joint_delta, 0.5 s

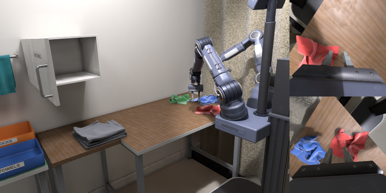R joints 12 29 19 103 -34 58 -21, 451 -216 178, -3 0 -100, -73 68 3, 34. L joints -28 49 -8 93 -15 48 -17, 473 27 125, -1 -2 -100, 78 62 -2, 34. Torso joints 537. Base. Camera -675 1281 665, 80 -54 -28, -57 -82 -6

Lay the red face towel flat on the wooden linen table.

R507570523442465514344500 L505516505486505502497500 B500500500
